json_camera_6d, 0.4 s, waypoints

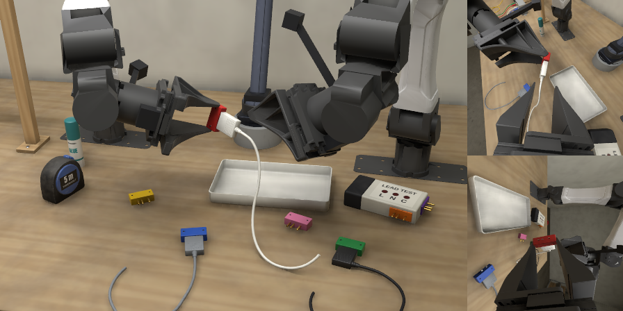R -39 -61 943, 93 24 27, 32 -89 -33, 39. L 43 -63 890, -67 35 65, 67 -10 74, 36. Camera 554, -2 -88 -47
{"right": {"position": [-0.039, -0.061, 0.943], "rotation": [-0.158, -0.393, 0.906, 0.320, -0.888, -0.330], "gripper": 0.039}, "left": {"position": [0.043, -0.063, 0.890], "rotation": [-0.327, -0.930, 0.167, 0.668, -0.102, 0.737], "gripper": 0.036}}

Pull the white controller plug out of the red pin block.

{"right": {"position": [-0.039, -0.061, 0.943], "rotation": [-0.158, -0.394, 0.906, 0.321, -0.888, -0.330], "gripper": 0.034}, "left": {"position": [0.034, -0.061, 0.893], "rotation": [-0.321, -0.930, 0.177, 0.670, -0.090, 0.737], "gripper": 0.036}}
